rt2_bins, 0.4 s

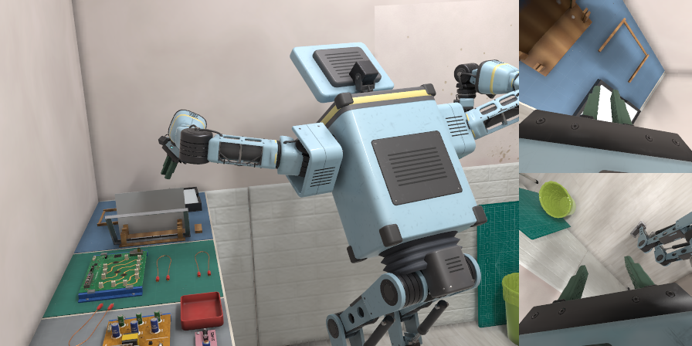R 197 -471 1027, 0 0 -100, -74 68 0, 67. L 559 575 945, 26 40 -88, 91 19 36, 20. Base. Camera -1377 1008 1411, 90 -37 -24, -39 -92 -6

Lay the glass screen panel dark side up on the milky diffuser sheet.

0 128 128 128 128 128 128 99 80 169 137 93 158 80 208 128 128 128
